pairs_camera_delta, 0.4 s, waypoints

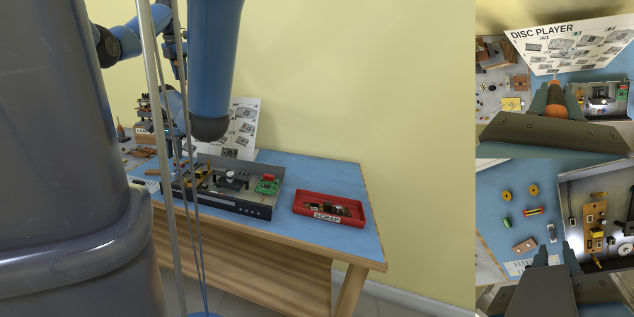R -242 -11 830, 0 90 43, 94 15 -32, 31. L -224 -327 867, 7 78 62, 84 29 -46, 29. Base. Camera 436, 1 -90 -43

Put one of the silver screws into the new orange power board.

R: position x=-113 y=+24 z=+24 rotation rx=-0.1 ry=-0.2 rz=+0.3 | L: position x=+0 y=+0 z=-1 grip=-29 | base forward=+0 left=+0 turn_left=+0.0
